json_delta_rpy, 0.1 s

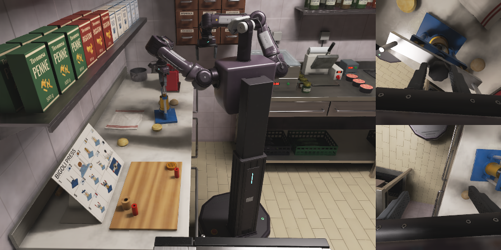R 439 74 430, 0 0 -100, 0 100 0, 110. L 492 365 267, 0 0 -100, 95 31 0, 41. Base. Camera -1238 679 973, 83 -23 -51, -28 -96 -2

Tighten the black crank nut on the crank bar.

{"left": {"position": {"x": 0.6, "y": 0.1, "z": 0.0}, "rotation": {"roll": 0.1, "pitch": 0.0, "yaw": 11.7}}}
